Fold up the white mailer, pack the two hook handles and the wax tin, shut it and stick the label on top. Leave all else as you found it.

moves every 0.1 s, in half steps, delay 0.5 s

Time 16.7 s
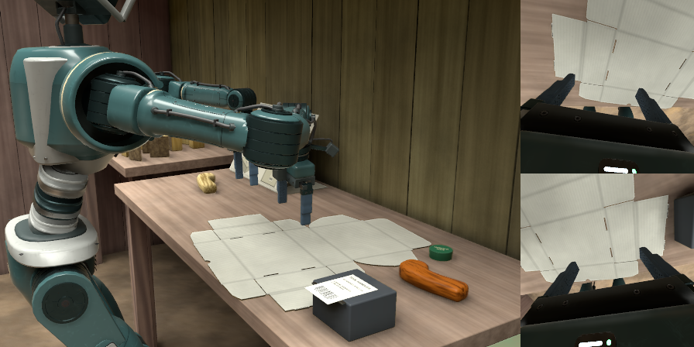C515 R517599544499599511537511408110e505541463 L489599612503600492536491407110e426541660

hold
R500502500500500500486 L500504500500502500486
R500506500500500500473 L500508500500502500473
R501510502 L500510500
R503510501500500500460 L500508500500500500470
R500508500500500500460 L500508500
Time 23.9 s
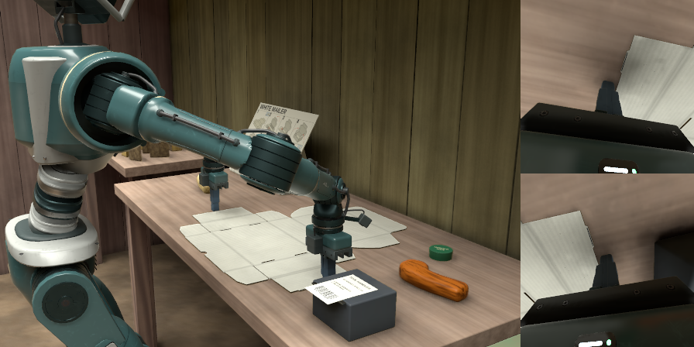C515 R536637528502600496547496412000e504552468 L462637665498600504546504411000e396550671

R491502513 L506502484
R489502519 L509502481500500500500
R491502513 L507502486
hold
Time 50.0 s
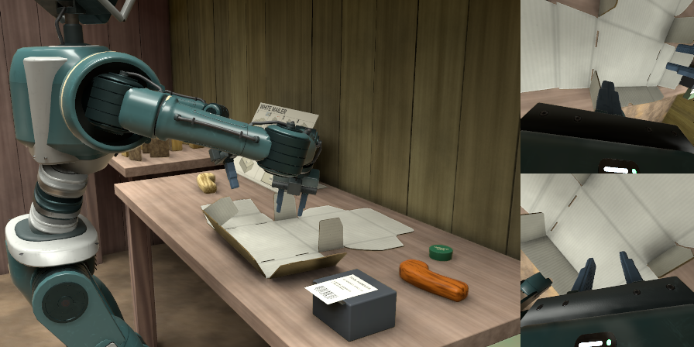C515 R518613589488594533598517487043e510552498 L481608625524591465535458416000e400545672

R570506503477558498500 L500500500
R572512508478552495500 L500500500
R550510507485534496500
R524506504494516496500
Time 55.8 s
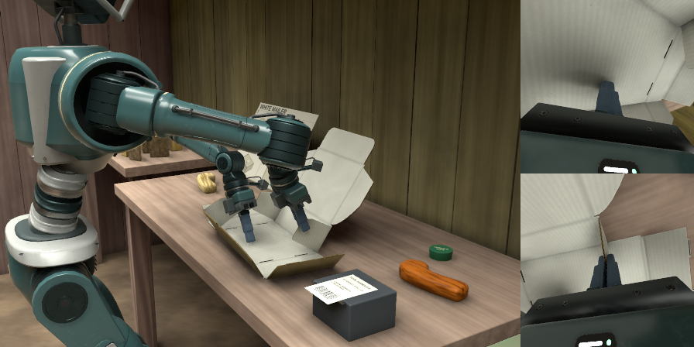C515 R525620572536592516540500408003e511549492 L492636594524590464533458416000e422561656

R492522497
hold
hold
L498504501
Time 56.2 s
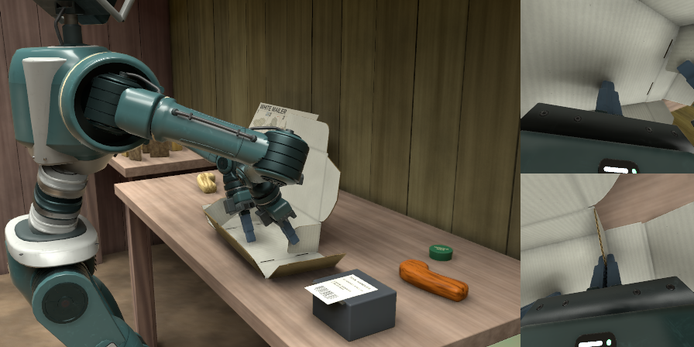C515 R520626570546587520541499409003e509555489 L492636594525590464534458416000e422561656

L498486501501500502510
R498514496499500503500 L499450507504506500500
L502416514510512498521e505446520
L499414522514524498500
L494430525518536496517
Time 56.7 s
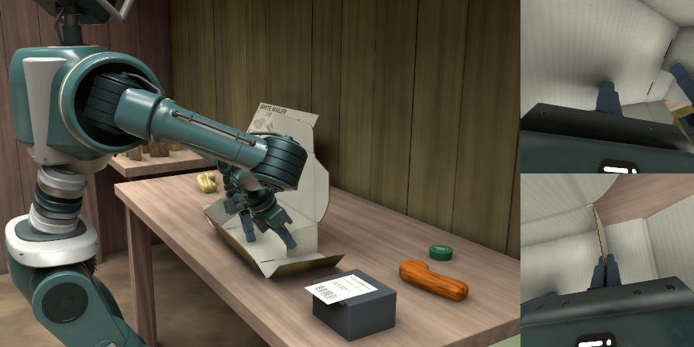C515 R518629569549584522541500409002e508557488 L492636594525590464534458416000e422561656

L491450528519546493500
L490466531521554492515
L488476532521556492500
L487478533522558494512
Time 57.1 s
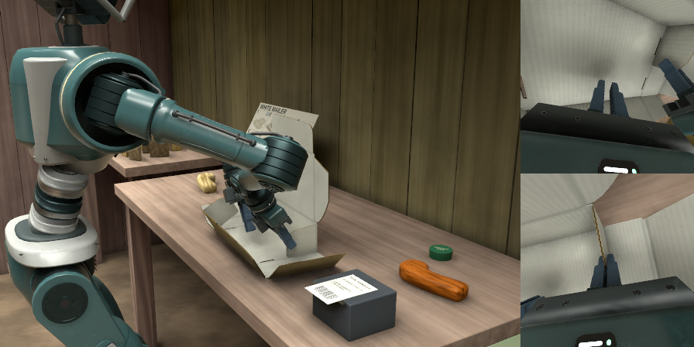C515 R518629570549584522541500409002e508557488 L492629595524591466531460414011e423555658

L483482534521558497500e497468508
L481486535519558498508
L478494539520560500500
L473500541520560504507
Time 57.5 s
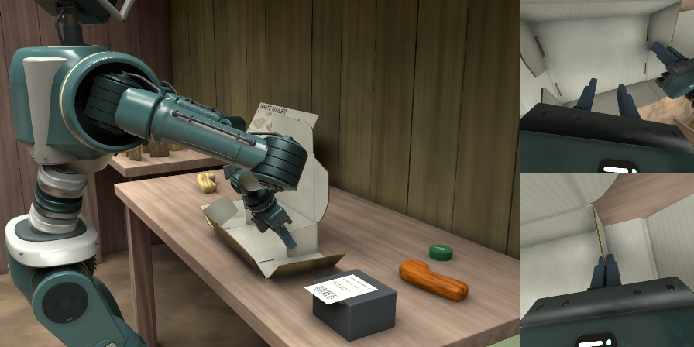C515 R518629570549584522541500409002e508557488 L490614601518595473498473404041e423547661

L472502544520560506500
L472504544519558507508
L475502541518556505500e495480504
L478502537517550503500
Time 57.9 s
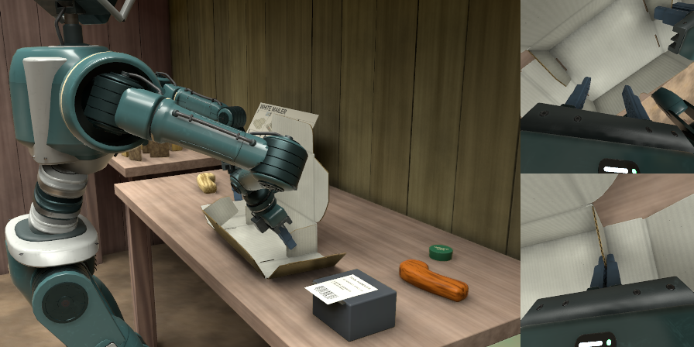C515 R518629570549584522541500409002e508557488 L487610609512597481457488411061e422541663

L485500525512534503500
L493502512505516502500
hold
hold
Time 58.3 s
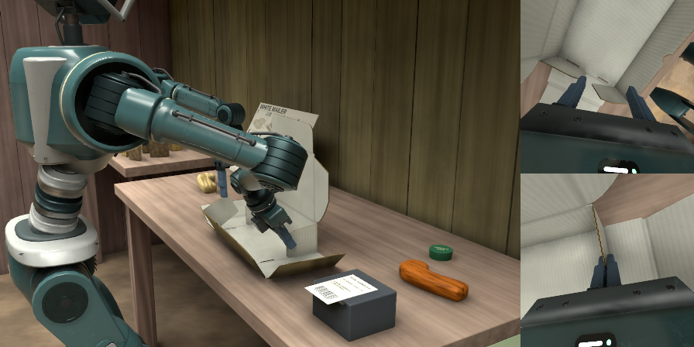C515 R518629570549584522541500409002e508557488 L481610617504599490426496433073e420538664

L502500499
hold
hold
hold
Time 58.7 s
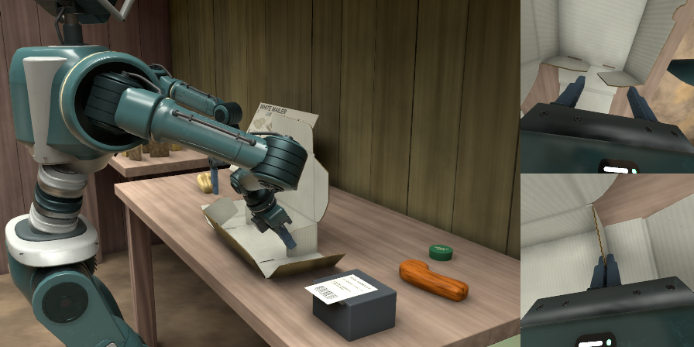C515 R518629570549584522541500409002e508557488 L477610623500600500409500459076e419535665

hold
L504500498
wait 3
L505520502
L511536506500502500500
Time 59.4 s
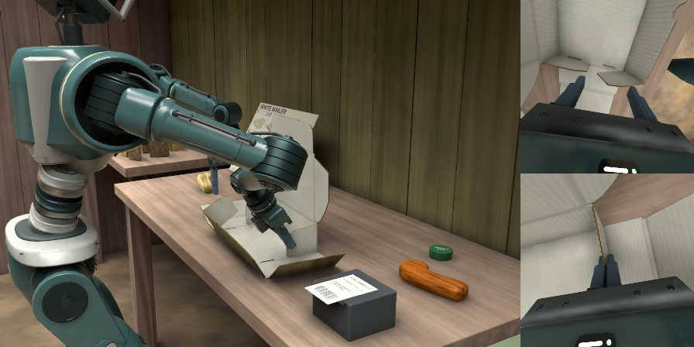C515 R518629570549584522541500409002e508557488 L477610623500600500409500459076e419535665

L519534509
L527522510
L527522510
L528522513
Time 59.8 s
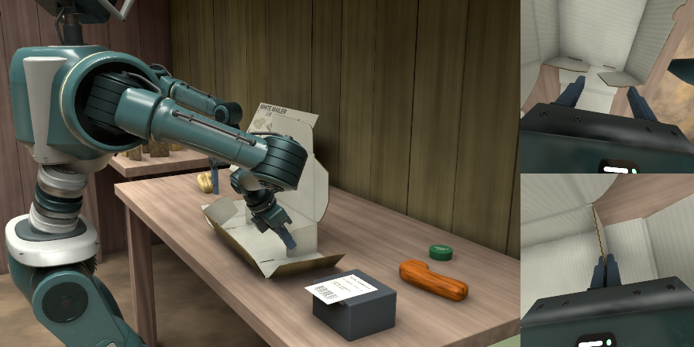C515 R518629570549584522541500409002e508557488 L478610623500600500409500459076e419535665

R501512497 L526522512
L522522509
L513524505
L504528503
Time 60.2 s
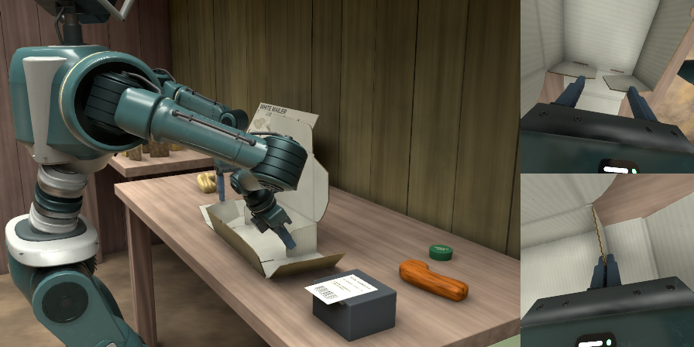C515 R518629570549584522542500409002e508557488 L482616625500600500408500460076e421538663

hold
L496528502
hold
hold
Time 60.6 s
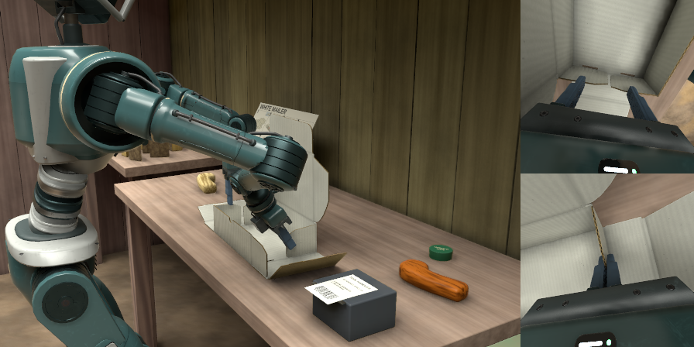C515 R518629569549584522541500409002e508557488 L487619627500600500408500460076e424540661

R496506506500500500506
R493500514500500500510
R493498514500500500508
hold
R504500503
R504500503500498500510
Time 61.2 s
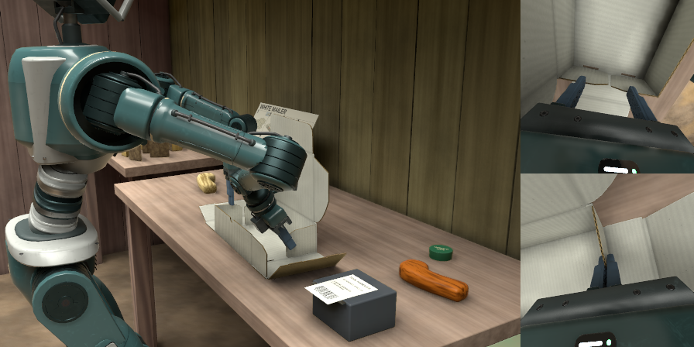C515 R518629569549584522541500409002e508557488 L487619627501600500408501460075e425541661

hold
R503502501
hold
R499498498501500502500
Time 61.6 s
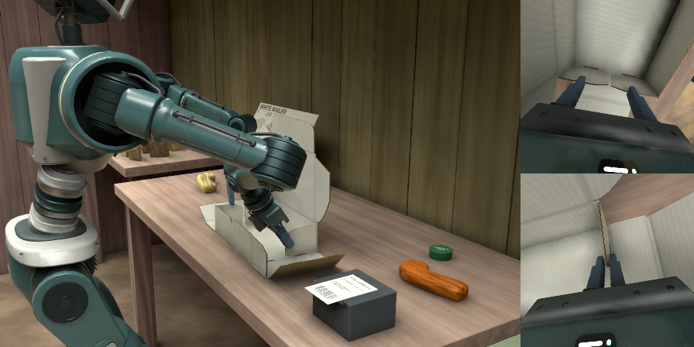C515 R517628571549584522541500409010e508558490 L488619627501600501408502460076e425541661

R483478488501498511500
R467456476503496521500
R460444461506494526497e502458435
R460444448508492532500e495450414
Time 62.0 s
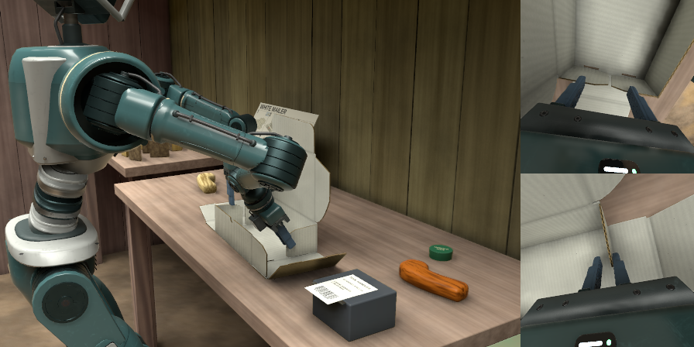C515 R517628571549584522542500409020e508558490 L488619627501600501408502460076e425541661

R464446437510490535496
R469450433510490535500
R480466452507494525497
R492486479504496514500
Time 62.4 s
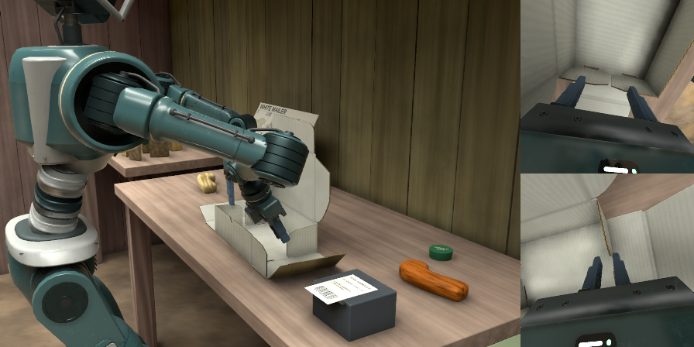C515 R512622567541588525543505410020e508555485 L488619627501600501408502460076e425541661

R501498497
hold
R503502501
hold
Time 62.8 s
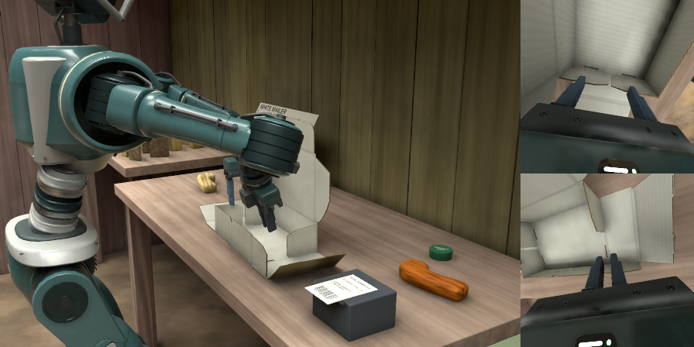C515 R504610554517593533546522414010e505545465 L488619627501600501408502460076e425541661

hold
hold
R504504503
hold
R504504503
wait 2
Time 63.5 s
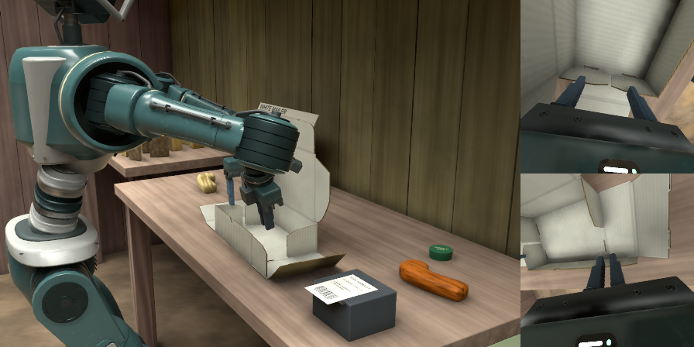C515 R503609552514593535546525415010e503543460 L488619627501600501408502460076e425541661

hold
R466508461497500508497
R433522428496498515500
R442562437496498515497
R475598470496500511500e490526493
R508598498e508530521
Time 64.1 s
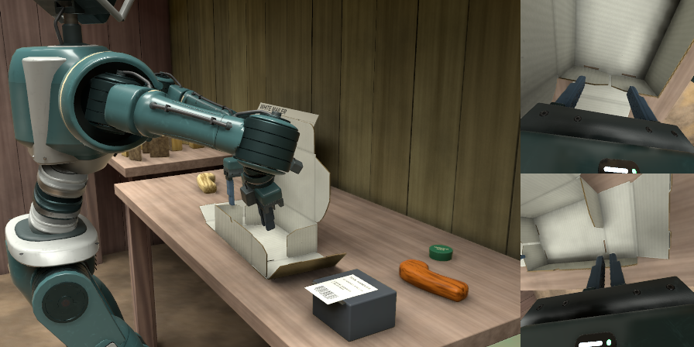C515 R504610553514593534546525415010e503543460 L488619627501600501408502460076e425541661

R534572515499500503500
R553538528
R564514538
R560502552499500503500
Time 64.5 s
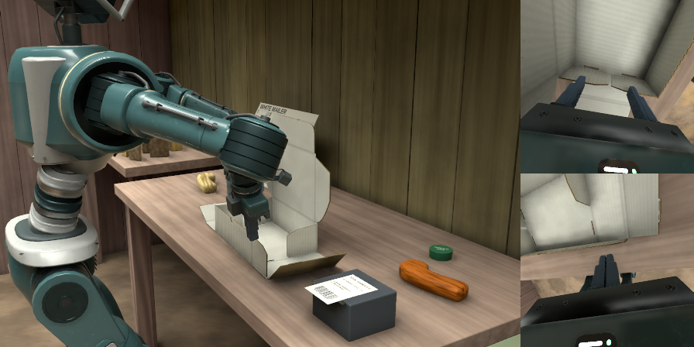C515 R494616542506594533545527415000e497544452 L488619627502600501408502460076e425541661

R547500562496500506500 L494528501
R527500571496500511500
R507498576494500511500e526508578
R487500575493500512500e522506580
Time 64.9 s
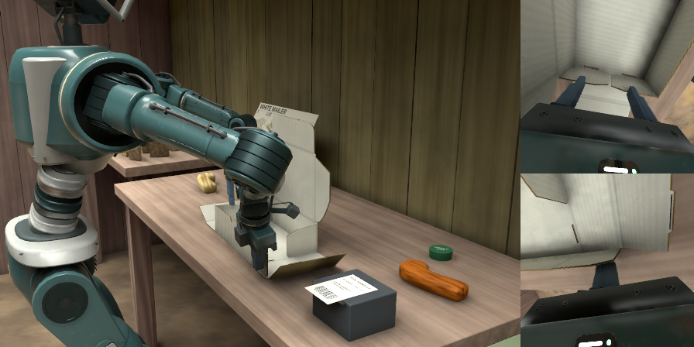C515 R499631544504595532544527414000e500549457 L488619627501600501408502460076e425541661

R466502569493500514500
R448502553495500513500
R437502536496500511500
R445502519
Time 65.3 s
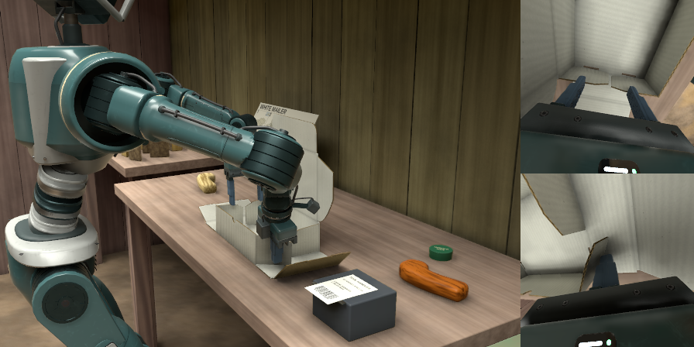C515 R508632556499595530543527414000e505551470 L488619627501600500409501459076e425541661

R460502508499500503500
R477502502
R485502501
R494502501
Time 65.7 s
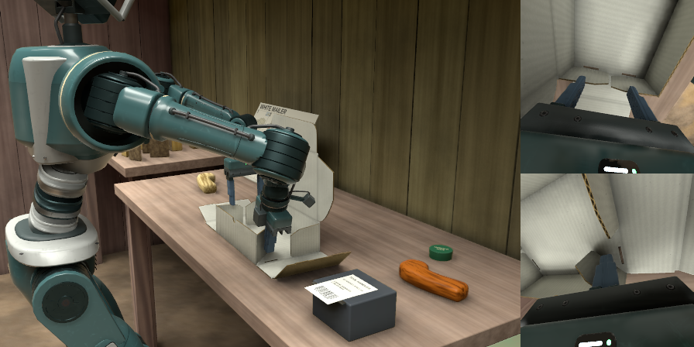C515 R502631570490596525540527413000e509553485 L488619627501600500409501459076e425541661

hold
hold
R532502498500500500500
R563502493501500497500
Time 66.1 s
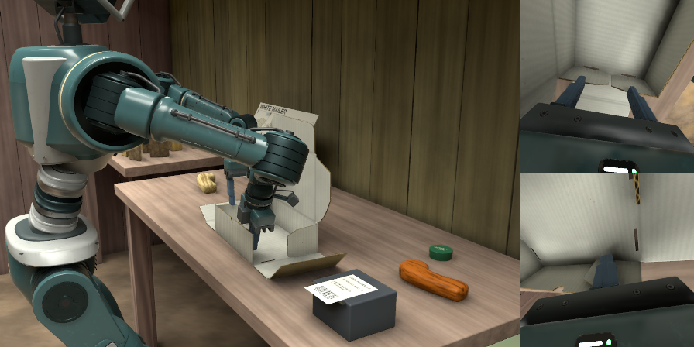C515 R493631573487596524539528412000e509555488 L488619627501600500408501461076e425541661

R575502476503500492500e502482471
R565502460506500489500
R549500444507500486500
R534498436505500487500
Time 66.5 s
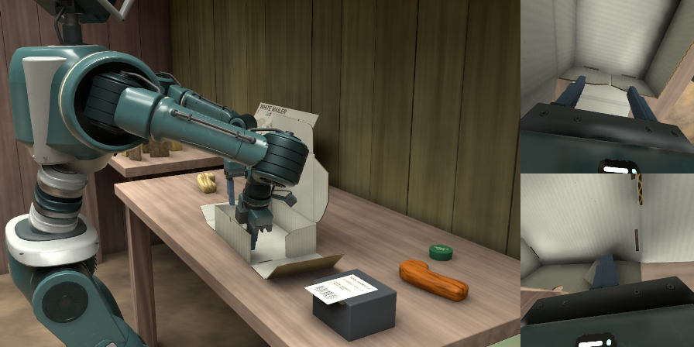C515 R492631573487596525539528412000e509555488 L488619627501600500408501461076e425541661

R536486430499500489500
R546470428491502491500
R564454424484502494500e492456455
R574448423477502498500e497452470
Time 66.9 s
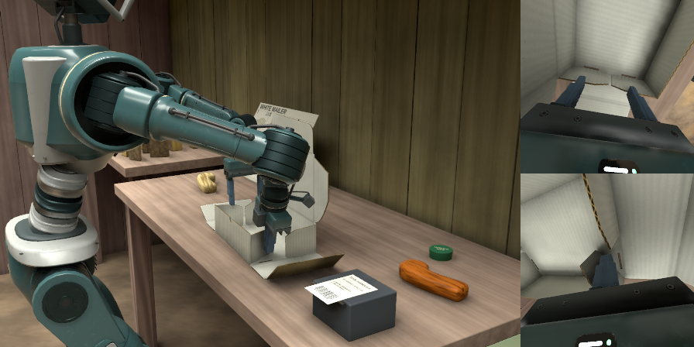C515 R505632567492596527541528413000e509552482 L488619627501600500408501461076e425541661

R578454417468502502500
R571468416464502504500
R548484442473500504500
R522494476487500501500
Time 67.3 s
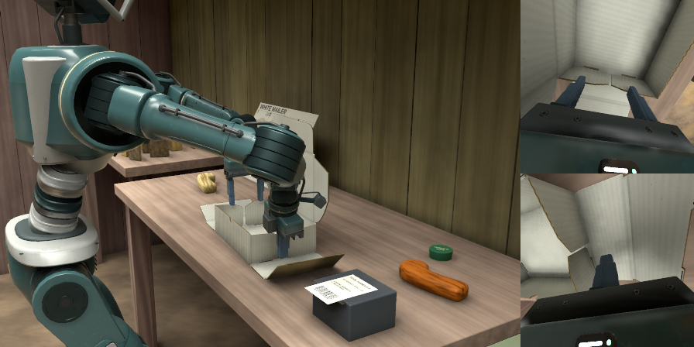C515 R513628552500596526543524413000e505548468 L488619627501600500408501461076e425541661

R509500496
hold
hold
R501502502498500501500
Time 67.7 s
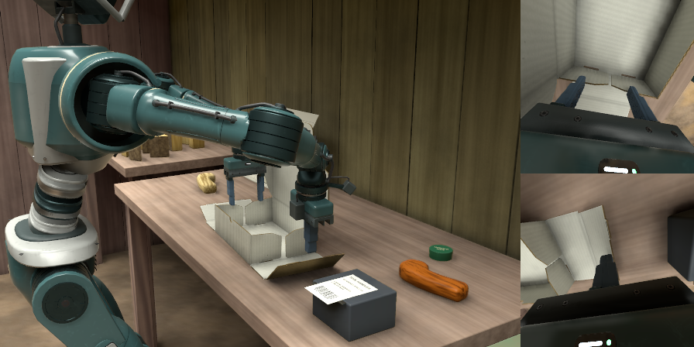C515 R527619536501600509542508409000e505540463 L488619627501600500408501461076e425541661

hold
hold
R499532503503500501500
R496562502
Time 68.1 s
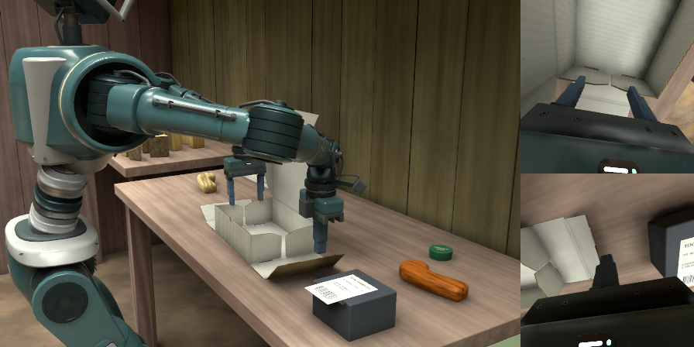C515 R531617531500600501541500409000e505539464 L488619627501600500408501461076e425541661

R495576498504502503500
R495568503506502504500
R489542519517502508500
R484512541527500511500e494508492
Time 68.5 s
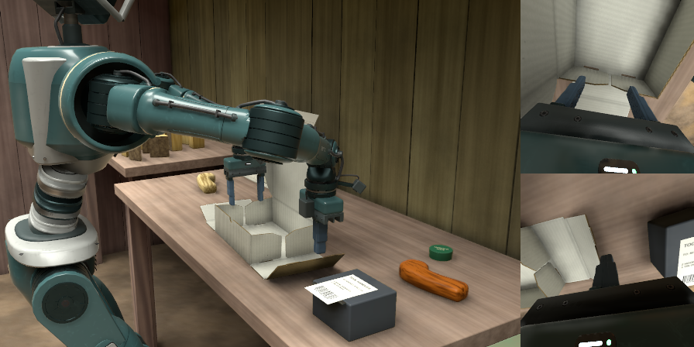C515 R531617530500600500541500409000e505539464 L488619627501600500408501461076e425541661

R480488556535500514500e496500491
R478476561536500516507e496502491
R483460554525500510500e497500495
R491450542512500503516e502490499
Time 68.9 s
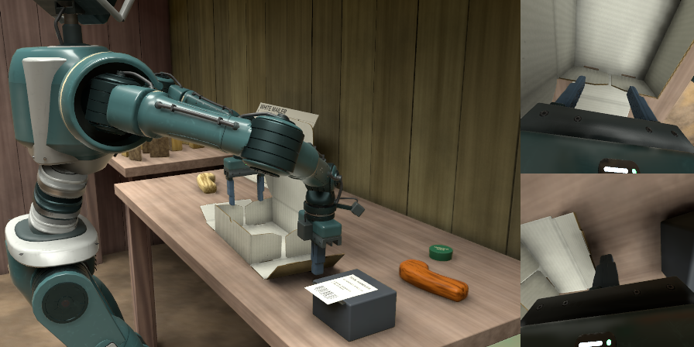C515 R530631531498600503541504409000e505545465 L488619627501600500408501461076e425541661

R498452534506500495500
R498460529506500489516
R497466530507500486500
R494468534507500486517
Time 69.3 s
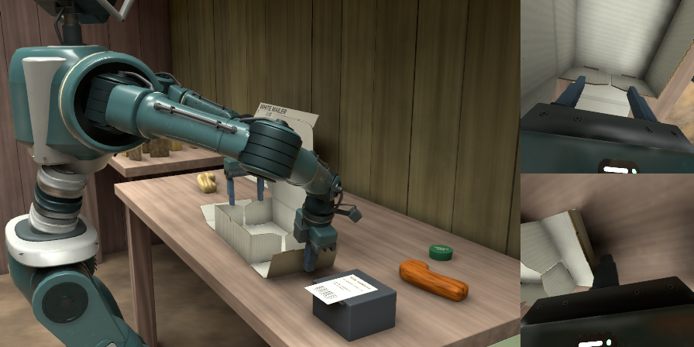C515 R525630541489596526539529413000e504546463 L488619627501600500408501461076e425541661

R492472539506500489500
R487478544506500489518
R485490544506500489500
R486498540506500489517
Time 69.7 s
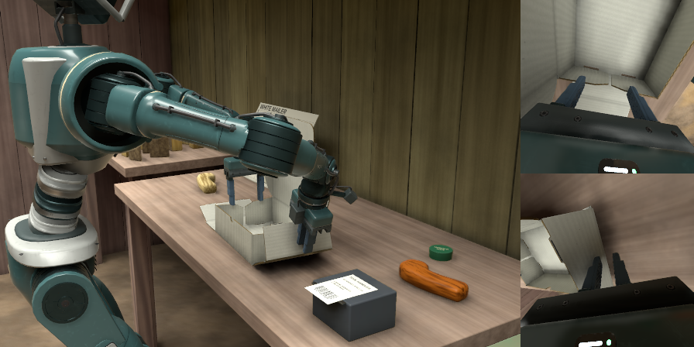C515 R524620548491594533540534415025e504544463 L488619627501600501409501460076e425541661

R488506535505500491500
R491512528504500494500
R494512520500500496500
R497510512501500497500
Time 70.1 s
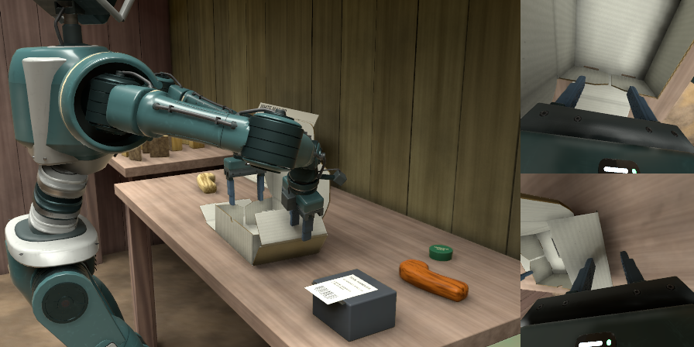C515 R522614554499593537543534416046e505543464 L488619627501600501409501460076e425541661

R501506506
hold
hold
R497512517496502491500
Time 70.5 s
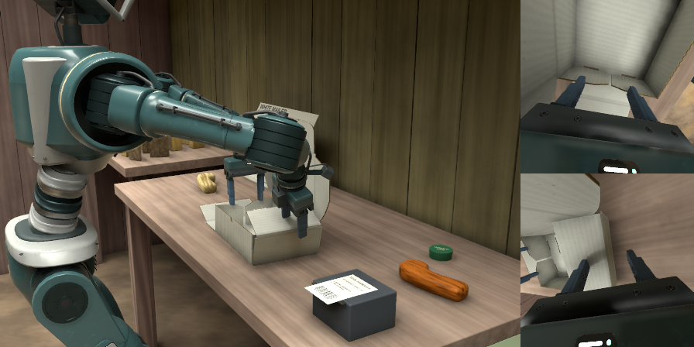C515 R519613562507591541546534418068e506544468 L488619627501600501408501460076e425541661

R491522533493502481500
R485524538489504476500
R487524533486508476497e514514562
R489532523484510475500
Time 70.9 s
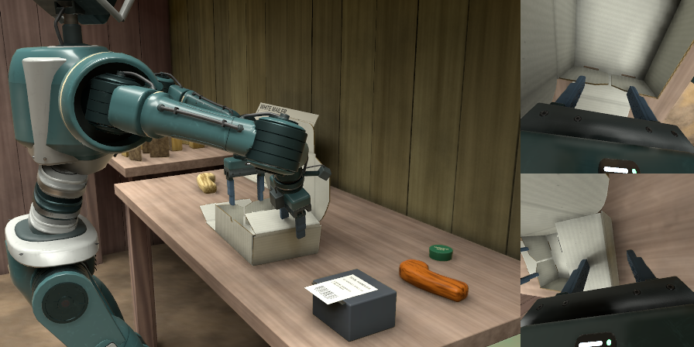C515 R518615564508591542546534418068e507545469 L488619627501600501408501460076e425541661

R495540513484510475489
R500540500484512475500
R506536489483514477484
R507524481478514482500
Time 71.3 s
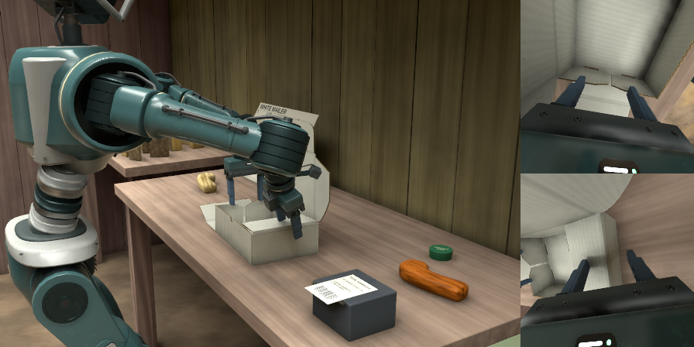C515 R517617569517591539548527416068e508548476 L488619627501600501408501460076e425541661

R509516478475514485485
R511510477474516488500
R512506474477516489500
R510504480483512492500
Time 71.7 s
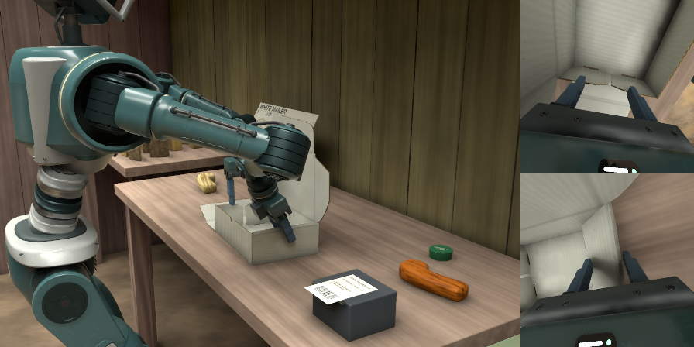C515 R515624572539589525544506410054e510553488 L488619627501600500408501460076e425541661

R509504487489506494500
R507504492492504497497
R506502495496502500496
R504502498
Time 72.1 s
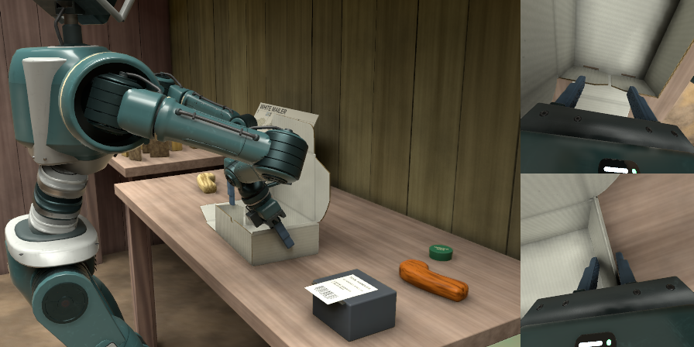C515 R515627569550586509535490407031e509556497 L488619627501600500408501460076e425541661

hold
R505504497497502499497
R507504492492504497500
R510508489487506495505e500494520
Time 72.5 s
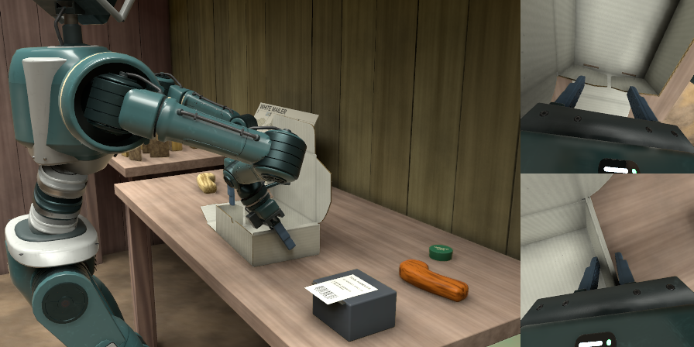C515 R517628566555584497528478407028e509556500 L488619627501600500408501460077e425541661

R512516488489506496500e498500514
R511526486495504498506e496508502
R507530488
R506530489
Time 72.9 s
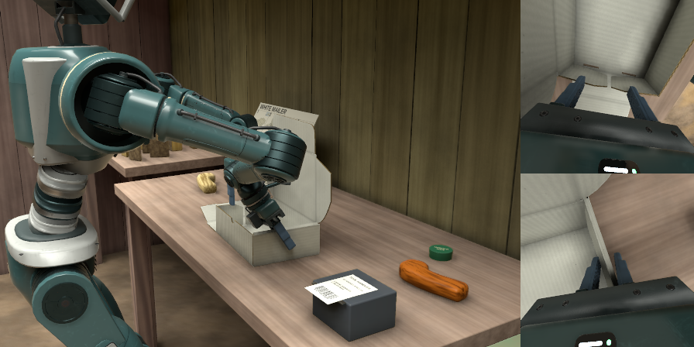C515 R517627566555584497528478407025e509556500 L488619627501600500408501460077e425541661

R507528492
R508532489
R507538488
R509544487
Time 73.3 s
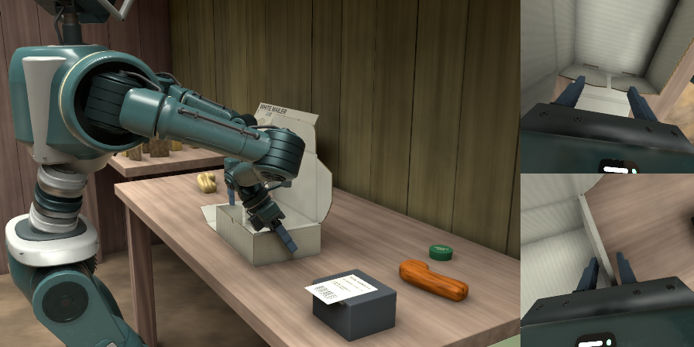C515 R518630564557582491525473407032e509557502 L488619627501600500408501460077e425541661

hold
R509542487
hold
hold
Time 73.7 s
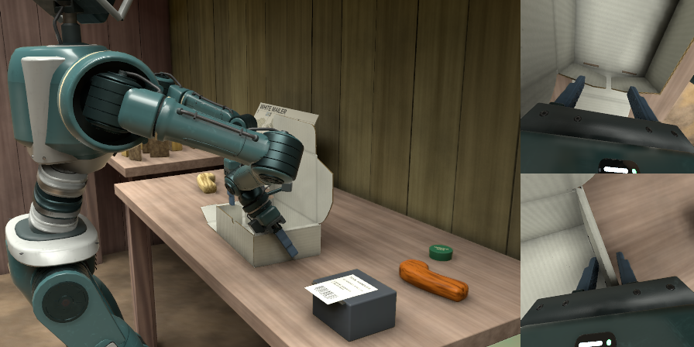C515 R518632563556582491525473407033e508558502 L488619627501600500408501460077e425541661

R511544486
R511546486
hold
hold
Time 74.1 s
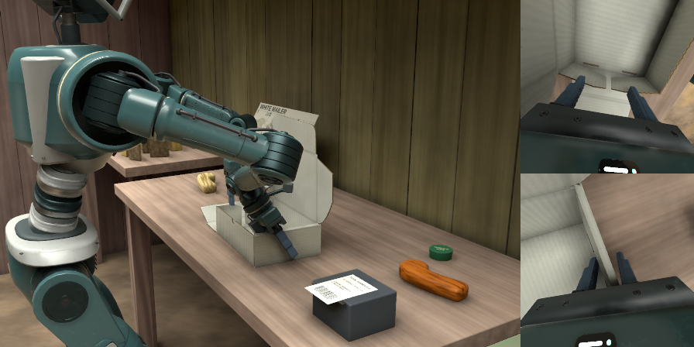C515 R518632563555583491526473407033e508558501 L488619627501600500408501460077e425541661

R514546482497502493506
R515546480
hold
hold
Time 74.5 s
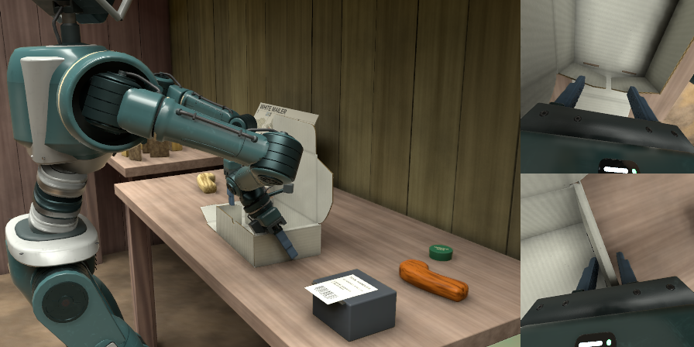C515 R518632563554584491526473407033e508558501 L488619627501600500408501460077e425541661

R514544482501500493500
hold
hold
hold
